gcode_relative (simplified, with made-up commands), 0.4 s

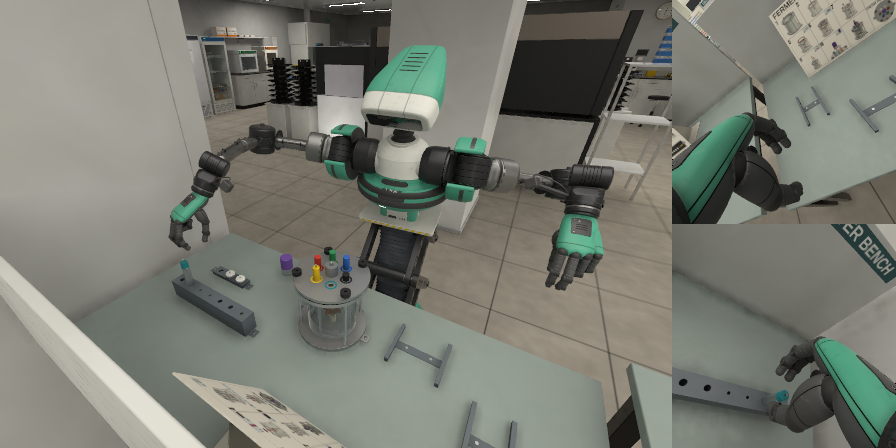R 573 -422 235, 1 -1 -100, 94 -34 1, 34, tips 15 22 124, 24 71 125, 6 71 125, -10 40 66, -22 39 59. L 340 441 264, 0 -1 -100, -100 -1 0, 46, tips 15 -16 124, 24 -77 125, 6 -77 125, -10 -40 66, -22 -39 60. Base. Camera 1019 253 703, -76 -40 -51, -46 89 -1

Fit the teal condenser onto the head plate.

T1 G91 G1 X12.7 Y-50.9 Z-33.2 A0.1 B0.0 C0.1 S34.6
T2 G91 G1 X0.0 Y0.0 Z0.0 A0.0 B0.0 C0.0 S45.8
